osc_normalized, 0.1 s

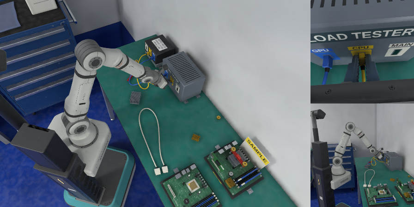R 482 -394 78, 50 -51 -70, -72 -70 1, 11. Base. Camera -368 -507 1142, 53 12 -84, 25 -97 2

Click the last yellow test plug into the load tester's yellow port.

[0.000, 0.000, 0.000, 0.000, 0.000, 0.000, 0.59, 0.000, 0.000, 0.000]
